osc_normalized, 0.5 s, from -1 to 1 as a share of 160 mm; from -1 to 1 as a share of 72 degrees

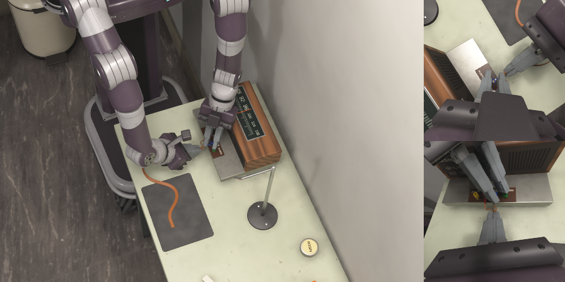R 443 8 22, -10 72 -69, 99 13 -1, 1. L 449 56 50, 33 -33 -88, -71 -71 0, 16. Camera 1291 -374 1782, -43 22 -88, 41 91 3

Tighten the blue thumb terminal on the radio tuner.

[0.000, 0.000, 0.001, 0.000, 0.000, 0.000, 1.00, 0.005, 0.022, 0.000, -0.009, -0.002, 0.672, 0.67]
